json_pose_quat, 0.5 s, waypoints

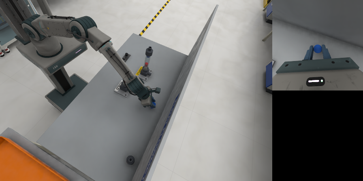R 836 118 909, 47 30 -83, 54 -84 0, 29. Camera 912 -282 1664, -24 46 -85, 81 58 9
{"arm": {"position": [0.836, 0.118, 0.909], "rotation": [0.082, -0.918, -0.268, -0.281], "gripper": 0.029}}

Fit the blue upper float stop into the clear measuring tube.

{"arm": {"position": [0.827, 0.117, 0.975], "gripper": 0.000}}
